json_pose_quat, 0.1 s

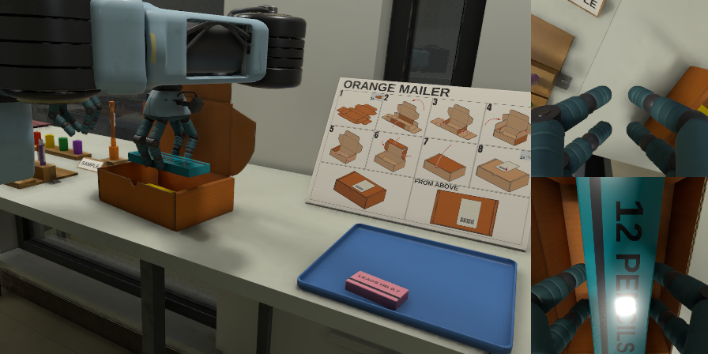R 438 -3 962, -1 -1 -100, -100 6 1, 50, tips 19 -32 131, 19 33 131, -19 33 131, -19 -33 131. L 420 246 993, 16 -11 -98, 51 -84 18, 13, tips 19 15 131, 19 -15 131, -19 -15 131, -19 15 131. Base. Camera -158 -618 1174, 81 52 -27, 55 -83 5
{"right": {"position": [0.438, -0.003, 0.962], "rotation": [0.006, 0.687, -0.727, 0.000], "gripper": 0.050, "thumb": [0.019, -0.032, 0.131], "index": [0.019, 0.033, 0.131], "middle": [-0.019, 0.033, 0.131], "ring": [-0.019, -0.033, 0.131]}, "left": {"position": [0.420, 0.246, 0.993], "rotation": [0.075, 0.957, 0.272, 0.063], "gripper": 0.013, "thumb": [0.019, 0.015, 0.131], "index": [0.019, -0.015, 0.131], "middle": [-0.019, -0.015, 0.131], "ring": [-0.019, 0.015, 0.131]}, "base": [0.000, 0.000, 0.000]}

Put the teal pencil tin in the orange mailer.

{"right": {"position": [0.441, 0.009, 0.915], "rotation": [0.000, 0.687, -0.727, -0.002], "gripper": 0.035, "thumb": [0.019, -0.022, 0.129], "index": [0.019, 0.016, 0.127], "middle": [-0.019, 0.016, 0.127], "ring": [-0.019, -0.016, 0.128]}, "left": {"position": [0.420, 0.245, 0.993], "gripper": 0.014}}
